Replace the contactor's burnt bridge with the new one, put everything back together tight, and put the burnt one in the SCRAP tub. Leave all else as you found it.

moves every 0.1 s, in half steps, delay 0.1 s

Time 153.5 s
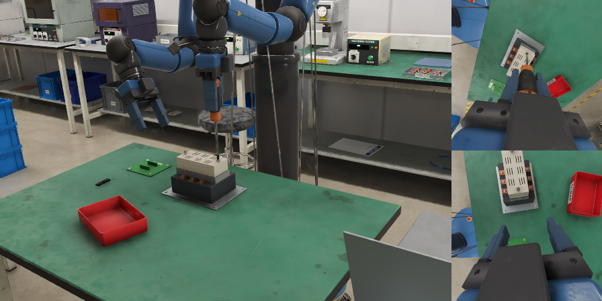C522 R447603560537583458442485420076e467570651 L490583530498600500453499412031e540544590

L503502501502610499500
L502502499502610499500
L501502502501610497500
L501502502499610498500
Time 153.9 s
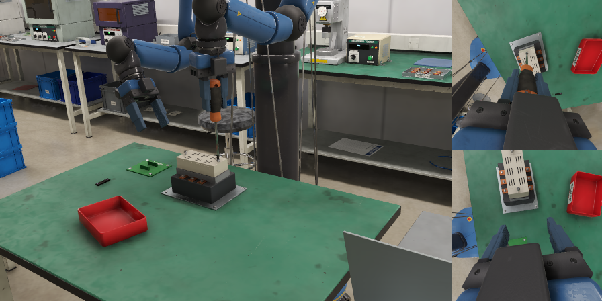C522 R447603560537583458442485420076e467570651 L490583530499600502403500475031e539543590

L503502501500610500500
L502502499500610500500
L502502499502610499500
L500502500501610497500
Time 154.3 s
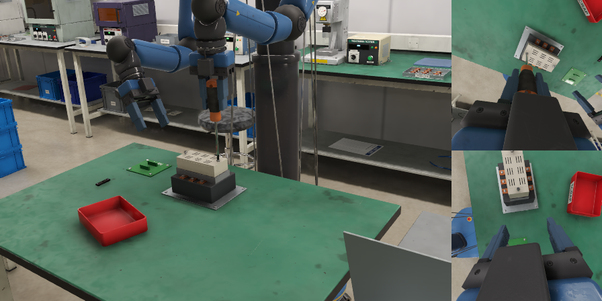C522 R447603560537583458442485420076e467570651 L490583530501600502417500555031e539543589

L500502500499610498500
L500502500500612500500
L500502500500612500500
L500502500500610500500
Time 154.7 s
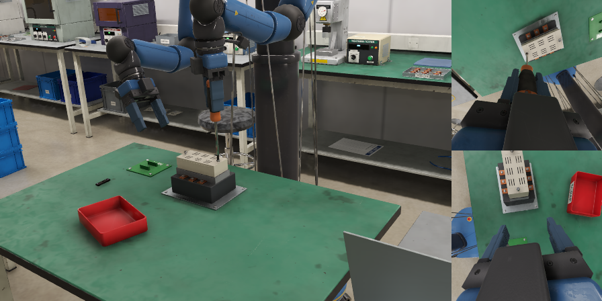C522 R447603560537583458442485420076e467570651 L490583530502600500486500599031e539543590

L500502500500610500500
L500502500500610500500
L500502500499610498500
L498502501501610497500
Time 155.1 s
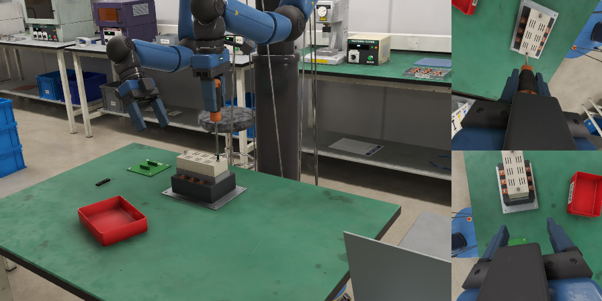C522 R447603560537583458442485420076e467570651 L490583530502600498563500577031e539544590

L500502500502610499500
L500502500502610499500
L501500502500600500500
L501494502500548500500
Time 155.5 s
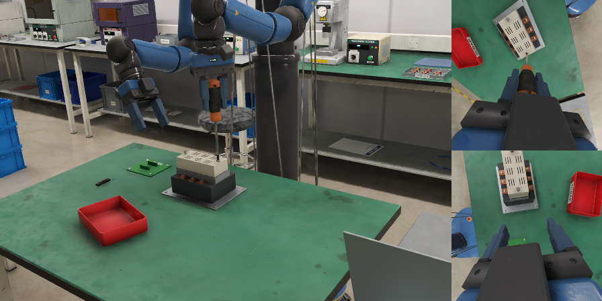C522 R447603560537583458442485420076e467570651 L490583530501600497600500508031e540545591

L501488502500488500500
L500488500502436499500
L498494501500404500500
L499498503500392500500
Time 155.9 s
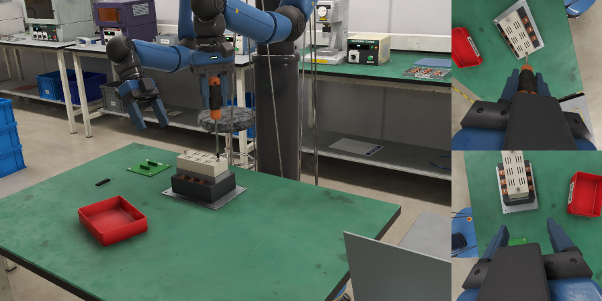C522 R447603560537583458442485420076e467570651 L490582530501600498590500545031e539544590

L501498502500392500500
L500498500500390500500
L500498500500390500500
L500498500500390500500
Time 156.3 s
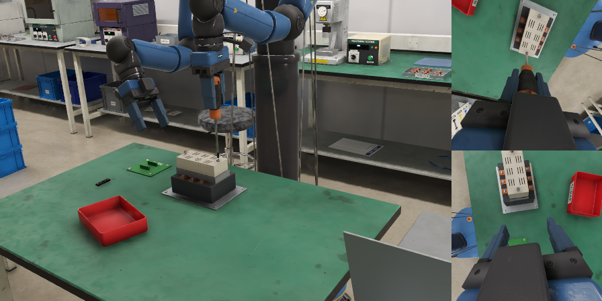C522 R447603560537583458442485420076e467570651 L490582530502600500537500593031e539543590

L500498500498390501500
L501498502498390501500
L501500502500390500500
L500500500500390500500
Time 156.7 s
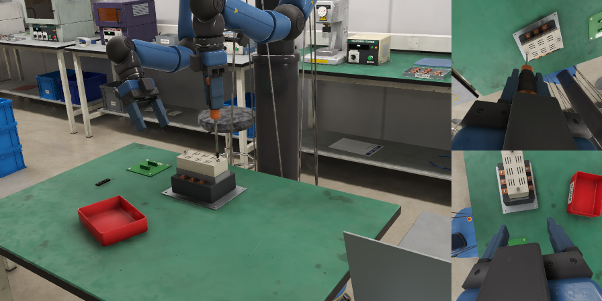C522 R447603560537583458442485420076e467570651 L490581530502600501456500590031e539543590

L500498500500390500500
L501498502500390500500
L498498501500390500500
L498500501500390500500
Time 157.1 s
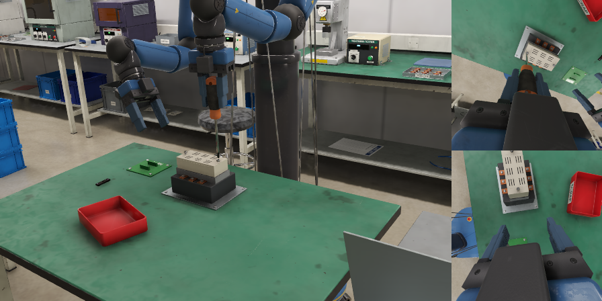C522 R447603560537583458442485420076e467570651 L490581530501600502402500518031e539543589

L500498500498398501500
L501498502498436501500
hold
L500500500500496500500
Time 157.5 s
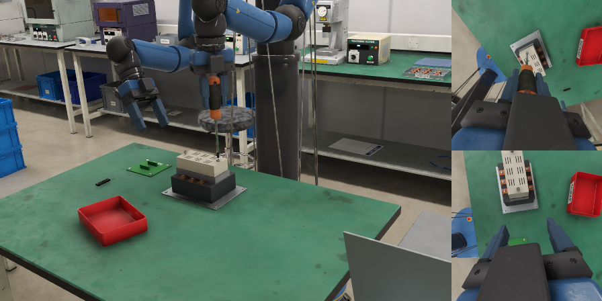C522 R447603560537583458442485420076e467570651 L490581531499600501405500469031e539543590

hold
hold
L500498500500454500500
L502500499500408500500
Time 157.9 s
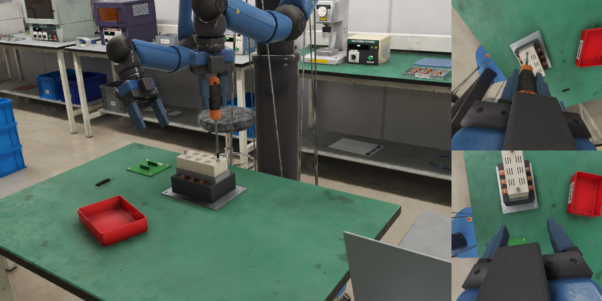C522 R447603560537583458442485420076e467570651 L490582530499600501410500456031e539543589

L503500501499392498500
L501500502499390498500
L500498500500390500500
L500500500500398500500
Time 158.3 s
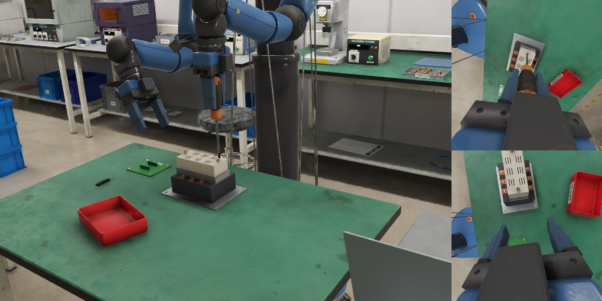C522 R447603560537583458442485420076e467570651 L490582530499600500472500404031e540544590

L500506500500436500500
L501514502500486500500
L501510502500542500500
L501510502500588500500
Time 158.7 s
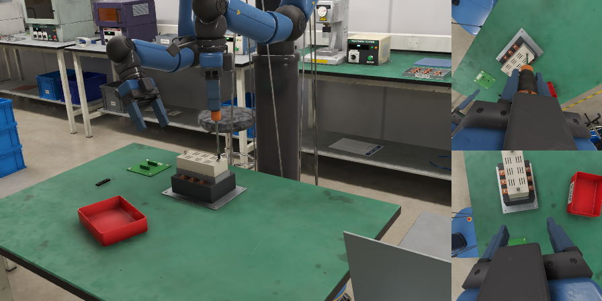C522 R447603560537583458442485420076e467570651 L490582530499600500493500400032e540544590

L500510500500608500500
L500510500500612500500
L502510499500612500500
L502510499500614500500
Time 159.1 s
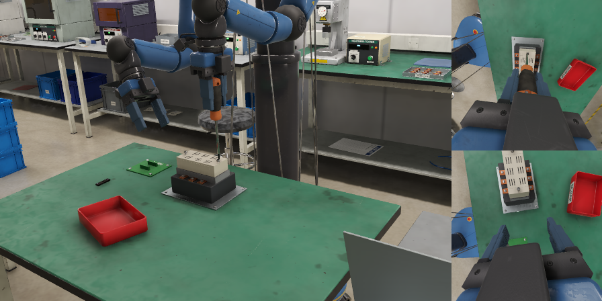C522 R447603560537583458442485420076e467570651 L490582531500600501418500442031e539543590

L500510500500614500500
L500510500500612500500
L500510500501612502500
L500510500501612502500
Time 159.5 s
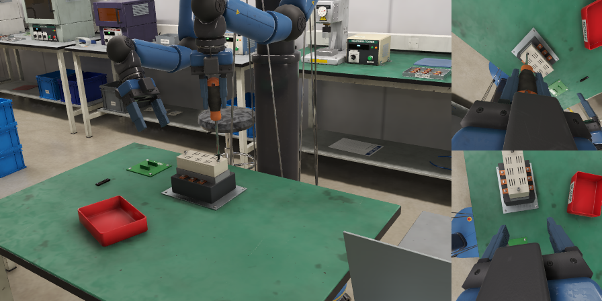C522 R447603560537583458442485420076e467570651 L490582530500600500402500522031e539543590

L500510500501614502500
L498510501501614502500
L498510501501612502500
L500506500500612500500
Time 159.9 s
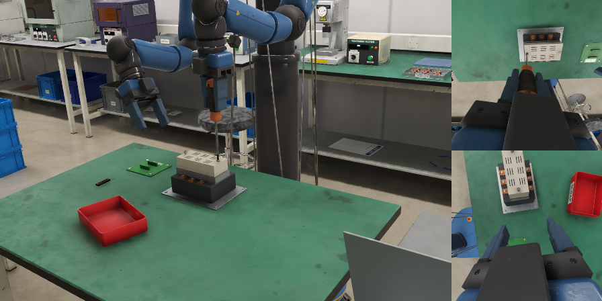C522 R447603560537583458442485420076e467570651 L490583530501600501451500587032e539543590

L500506500500612500500
L500506500500612500500
L498506501500612500500
L498506501501612502500
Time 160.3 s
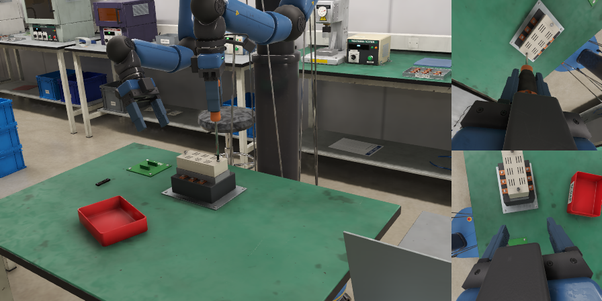C522 R447603560537583458442485420076e467570651 L490583530501600499532500595031e539544590

L498506501501614502500
L498506501501612502500
L498506501501612502500
L499504503503602501500
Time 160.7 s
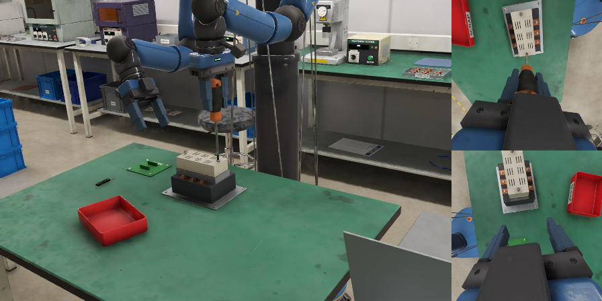C522 R447603560537583458442485420076e467570651 L490583530501600499592500540032e539544590

L499496503503550501500
L499490503503488501500
L499488503501438502500
L501492502500406500500
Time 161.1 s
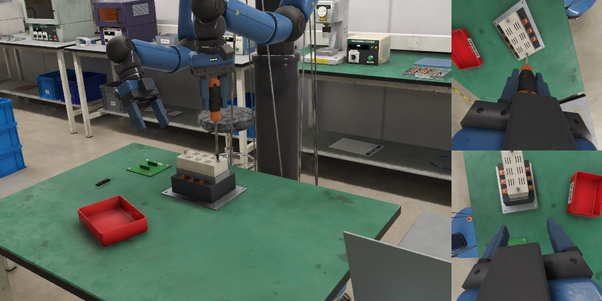C522 R447603560537583458442485420076e467570651 L490582530500600499592500539031e539544590

L501498502502392499500
L500498500500390500500
L500498500500390500500
L500500500500390500500
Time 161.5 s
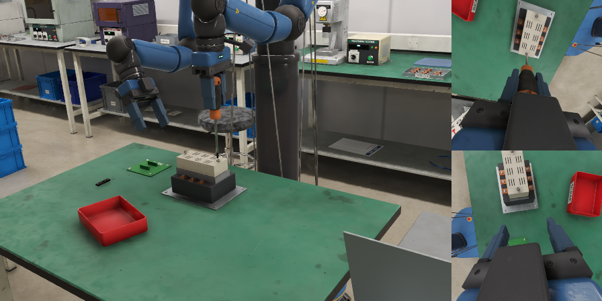C522 R447603560537583458442485420076e467570651 L490582530501600500544500590031e539543590

L500500500500390500500
L501498502500390500500
L501498502500390500500
L500498500502390499500
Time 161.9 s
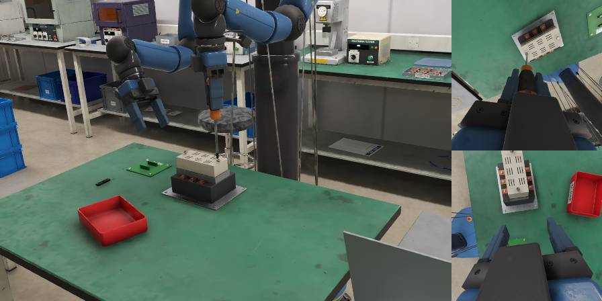C522 R447603560537583458442485420076e467570651 L490582530500600500462500593031e539543590

L500500500502390499500
L500498500500390500500
L500498500500390500500
L500498500500390500500
